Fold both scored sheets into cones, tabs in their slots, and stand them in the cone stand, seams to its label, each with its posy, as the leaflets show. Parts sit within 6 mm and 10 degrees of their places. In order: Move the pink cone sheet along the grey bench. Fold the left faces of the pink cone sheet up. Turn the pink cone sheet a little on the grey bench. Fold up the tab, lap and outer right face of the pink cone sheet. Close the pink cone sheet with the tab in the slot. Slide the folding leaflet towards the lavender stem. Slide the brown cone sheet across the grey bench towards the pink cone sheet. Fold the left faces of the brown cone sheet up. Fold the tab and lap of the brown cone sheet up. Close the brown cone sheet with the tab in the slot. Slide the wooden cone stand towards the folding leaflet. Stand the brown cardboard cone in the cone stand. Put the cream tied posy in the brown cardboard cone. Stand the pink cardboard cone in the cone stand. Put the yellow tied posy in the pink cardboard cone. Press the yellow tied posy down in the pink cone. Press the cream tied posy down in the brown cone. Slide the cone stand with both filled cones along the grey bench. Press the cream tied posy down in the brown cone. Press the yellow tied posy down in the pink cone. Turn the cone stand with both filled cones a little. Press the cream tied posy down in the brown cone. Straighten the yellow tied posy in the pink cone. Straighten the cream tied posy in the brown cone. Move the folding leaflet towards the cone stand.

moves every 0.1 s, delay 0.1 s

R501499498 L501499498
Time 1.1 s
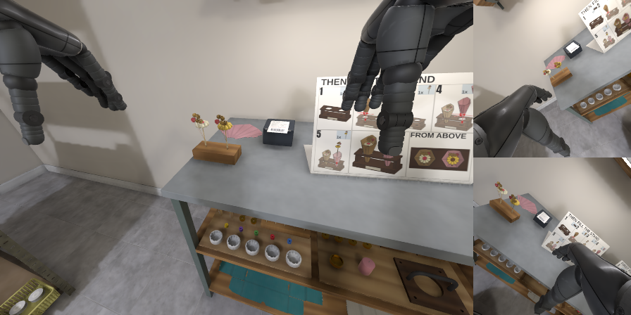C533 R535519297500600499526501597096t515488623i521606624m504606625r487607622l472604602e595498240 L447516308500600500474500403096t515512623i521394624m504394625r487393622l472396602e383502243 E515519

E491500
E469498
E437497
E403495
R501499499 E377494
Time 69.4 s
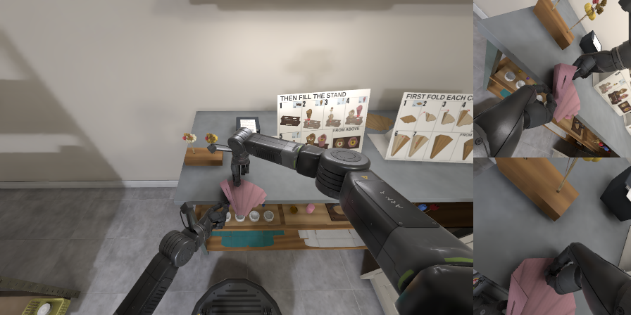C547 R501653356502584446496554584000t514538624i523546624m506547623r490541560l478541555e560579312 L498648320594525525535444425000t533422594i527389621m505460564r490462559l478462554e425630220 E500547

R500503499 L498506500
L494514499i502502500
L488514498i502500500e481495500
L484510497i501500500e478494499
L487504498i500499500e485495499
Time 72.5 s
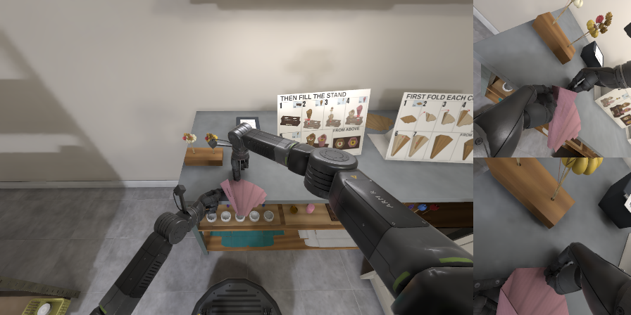C547 R502653363504584446494554584000t514539623i523546624m506548624r490541560l478541555e553579312 L491646334593524527536444425000t533422594i529390621m505460564r490462559l478462554e421630232 E500547

L513489502
Rt500503499i502505501 L516490503i501500500
Ri502505501 L518491503
Ri502505501 L520493504e512503509
L522495505i501500499e508502513
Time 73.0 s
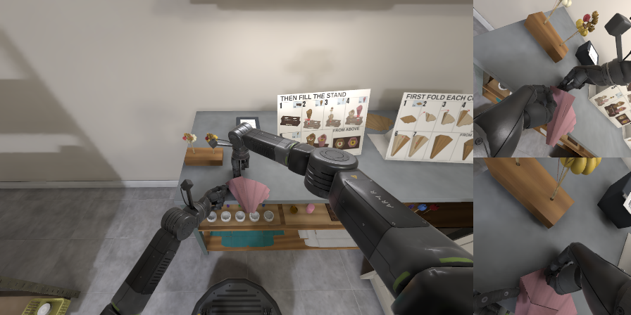C547 R502653363504584446494554584000t514539623i523546624m506548624r490541560l478541555e553579312 L498641336593525528537444426000t533422594i528391622m505460564r490462559l478462554e427632235 E500547

L519498505i501499499e504501513
Ri501505501 L516501504e502500511
R499503497i501505501 L512503503e502500508
Ri502505501 L508504502i500495498
Ri502505501 L505504501i499494498
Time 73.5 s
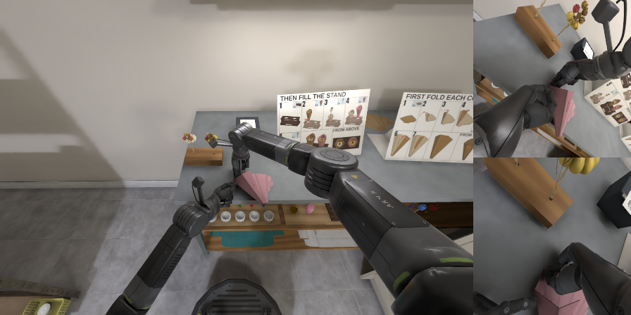C547 R502653364504584447494554584000t513538623i523546624m506548623r490541560l478541555e553579312 L504641337593524528537445425000t533422594i531394622m505460564r490462559l478462554e430632239 E500547

Ri502505501 L502502500i498494498
Ri502505501 L498500499i498494498
L494497498
L488498497i500499500
L484500496
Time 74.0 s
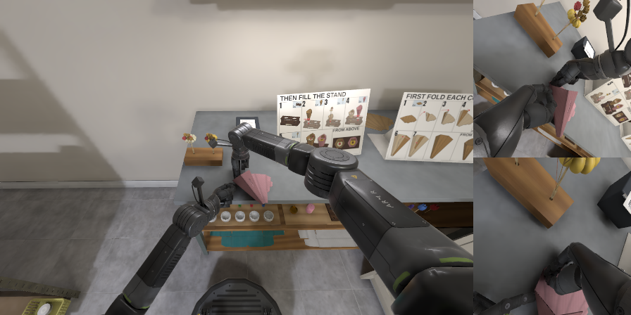C547 R502653363504584446494554584000t513538623i523546624m506547623r490541560l478541555e553579312 L502641336593524527536444425000t533422594i528387620m505460564r490462559l478462554e427632238 E500547

L483502496
Ri501505501 L483504495i500503501
Ri501505501 L482504495
R499501497i501505501 L479501495
R500496497 L475495494
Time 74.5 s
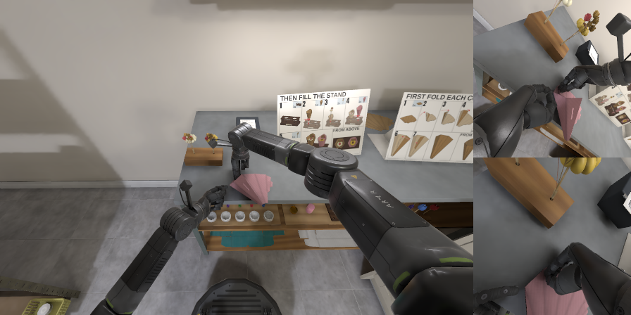C547 R502653363504584446494554584000t513538623i523546624m506547623r490541560l478541555e553579312 L493643335593524527536444425000t533422594i528390621m505460564r490462559l478462554e419630235 E500547

R500489497 L473488493
R502480501i501504500 L476483494
R504475505i501503500 L479480495e475489499
R506473507 L480478495
R507474507t501503499i501503500 L481477496
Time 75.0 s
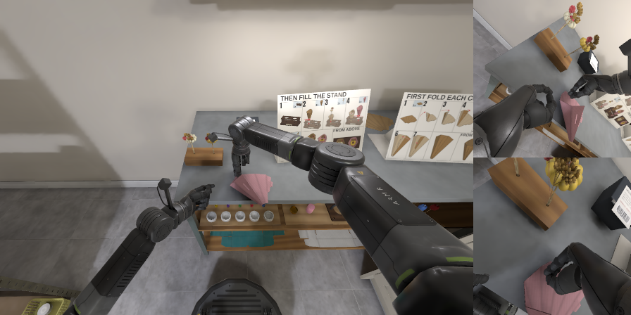C547 R503644364504584446494554584000t514539623i523547625m506549624r490541560l478541555e556575313 L481634332593524527536444425000t533422594i528390621m505460564r490462559l478462554e406624233 E500547

R515474505i501503500e514484504 L485476496
R523475502i501503500 L489475498
R530474502i501503500 L492475498
R529476501i501503500 L493476498
R519484501i501503500 L495484499
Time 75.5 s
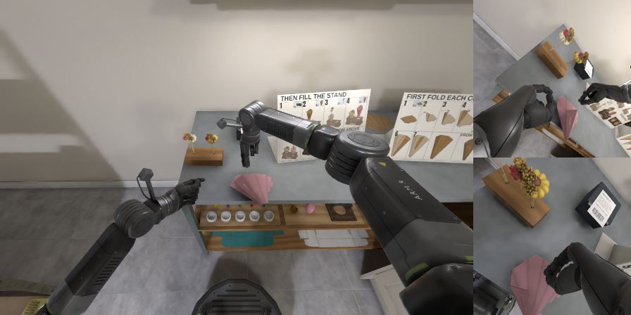C547 R514632366504584446494554584000t514539623i523547625m506549624r490541560l478541555e567568314 L474623331593524527536444425000t533422594i528390621m505460564r490462559l478462554e400620235 E500547

R507494499
hold
hold
L501499499
hold
